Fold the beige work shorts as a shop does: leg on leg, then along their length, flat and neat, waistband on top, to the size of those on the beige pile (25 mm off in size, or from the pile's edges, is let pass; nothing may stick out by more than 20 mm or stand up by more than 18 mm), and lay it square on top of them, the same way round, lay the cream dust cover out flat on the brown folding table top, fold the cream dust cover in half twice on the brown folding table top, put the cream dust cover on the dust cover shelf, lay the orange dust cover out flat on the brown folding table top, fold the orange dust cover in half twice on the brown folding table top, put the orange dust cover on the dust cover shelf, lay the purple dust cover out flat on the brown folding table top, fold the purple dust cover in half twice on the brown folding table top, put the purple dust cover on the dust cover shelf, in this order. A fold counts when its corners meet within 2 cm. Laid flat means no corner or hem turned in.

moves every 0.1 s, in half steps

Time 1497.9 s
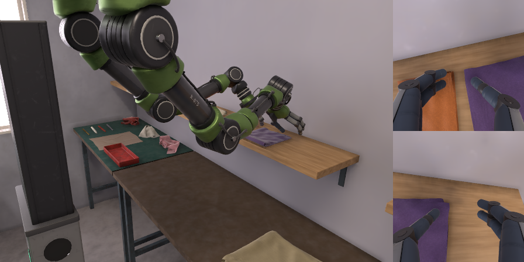C520 R593607544561576523560474425070t500456646i512543646m488543647e511580457 L567608583545579542537526411045t500532646i512470647m488470647e462581533

R506494481516500515500t500512500i500488500m500488500 L486486508479496491500
R511492475524500522500t500512500i500488500m500488500 L481482511469496488500
R511492475526500526500t500503500i500498500m500498500 L481480511465496486500
R514490475527500527500t500511497i500492498m500492498 L479478512465496486500
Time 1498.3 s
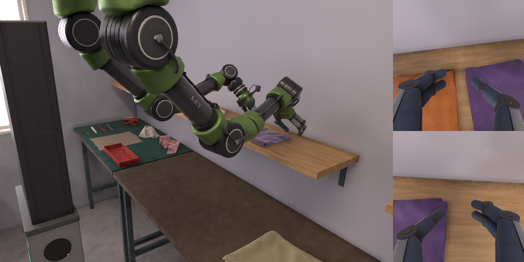C520 R595606541552580532562490422048t500467646i512532647m488532647e514581453 L565605584549582530540509409045t500532646i512470647m488470647e460580537

R514490475527500527500t500502500i500499500m500498500 L479480512463494487500
R513490473527500527500t500511498i500492499m500491499 L478480514463494487500
R513492473529500526500t500499501i500499501m500499501 L478480514463494487500
R513492473529500526500 L478480514465496486500
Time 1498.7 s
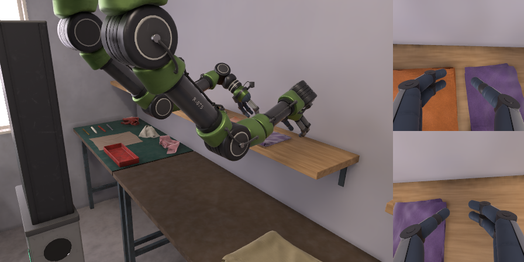C520 R597605537540581544562511422036t500474645i512527646m488526646e517581449 L562602586554583515543489410045t500532646i512470647m488470647e458580541

R513494473530500528500 L479480512464496484500
R511496475530498528500m500501500 L481486511464496484500
R510498476531498529500t500499500 L483492510463496483500
R509500479532498531500 L483496510462494481500
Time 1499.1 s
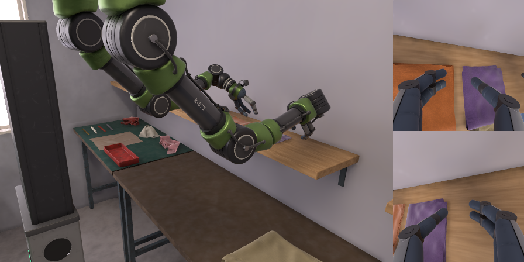C520 R598605534527578557559533427040t500471645i512528647m488528647e520581444 L559600588561580500543468416045t500532646i512470647m488470647e455580545

R508502480532498531500 L483498510463494480500
R508502480532498531500 L483500510463494480500
R505504479532498531500 L483500507463496480500
R505504479534498530500 L483500507463496480500
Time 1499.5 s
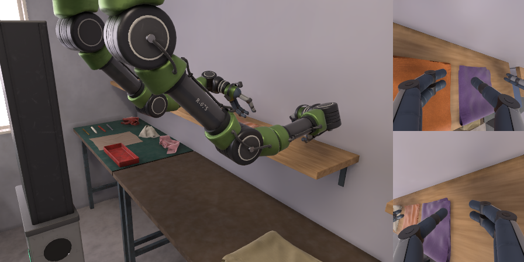C520 R599605532514570570553555435040t500471645i512528647m488528647e524580440 L557600589569571487541447426045t500532646i512470647m488470647e451580548

R505504479534498530500 L483500507462496478500
R506504481534496530500 L484502509460494479500
R508504480532496531500 L484502509460494479500
R506504481532498531500 L484500509463494480500
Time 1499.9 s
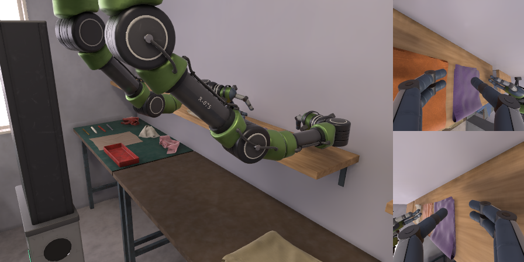C520 R600606529502558582543573447040t500471645i512528647m488528647e528578438 L555601591577559475536428440045t500532646i512470647m488470647e448581550

R506504481531498529500 L485500506464496481500
R504502485524500522500 L488498504475496486500
R500500490514500512500
hold
